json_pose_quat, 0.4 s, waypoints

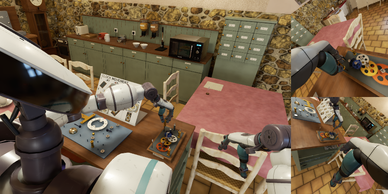R 495 -456 251, 0 0 -100, 87 50 -1, 119, tips 21 -14 152, 30 130 154, 6 130 155. L 821 -108 129, 0 0 -100, -63 78 0, 6, tips 21 -44 153, 34 -70 155, 9 -70 155. Base. Camera -108 -245 837, 83 25 -50, 30 -95 3
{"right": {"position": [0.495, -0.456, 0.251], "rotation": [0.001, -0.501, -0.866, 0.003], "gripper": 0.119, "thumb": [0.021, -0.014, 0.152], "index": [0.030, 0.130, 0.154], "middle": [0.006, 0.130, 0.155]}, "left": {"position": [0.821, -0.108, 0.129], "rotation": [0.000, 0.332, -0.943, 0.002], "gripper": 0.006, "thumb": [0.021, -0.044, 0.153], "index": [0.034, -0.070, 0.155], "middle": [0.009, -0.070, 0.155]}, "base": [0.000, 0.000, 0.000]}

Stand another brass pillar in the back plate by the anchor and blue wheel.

{"left": {"position": [0.821, -0.108, 0.109], "gripper": 0.000, "thumb": [0.022, -0.051, 0.152], "index": [0.033, -0.066, 0.154], "middle": [0.009, -0.067, 0.153]}}
